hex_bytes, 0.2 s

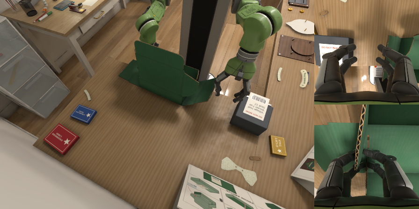R -83 641 582, -7 99 -12, 88 1 -47, 5, tips 19 -20 149, 18 0 141, -18 6 143, -18 -8 144. L 243 533 366, -15 95 -27, -88 0 47, 50, tips 19 33 146, 18 -33 146, -18 -32 146, -18 33 147. Base. Camera 1463, -5 85 52, 100 6 0

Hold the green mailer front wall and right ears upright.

800800800800800800F518008008008008008008008008008008008008008008008008008009A3800800800800800800800800800800800800800800800
